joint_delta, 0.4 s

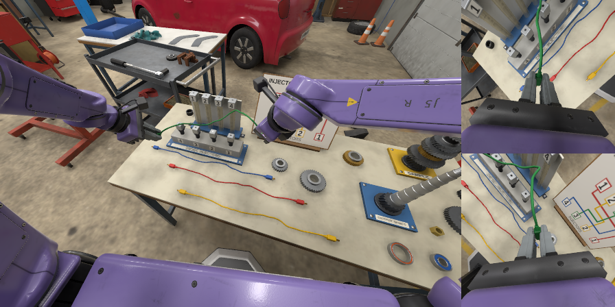R joints 148 34 58 122 85 64 12, 470 -51 257, 53 18 -83, 71 -64 31, 14. L joints 169 -5 -24 125 71 -49 55, 480 307 192, 46 -28 -84, -87 -34 -36, 14. Torso joints 656. Base. Camera 124 8 585, 61 6 -79, 10 -99 0

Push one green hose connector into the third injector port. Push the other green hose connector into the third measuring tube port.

R416433511380382339715486 L449634540411578471547486 B500500500
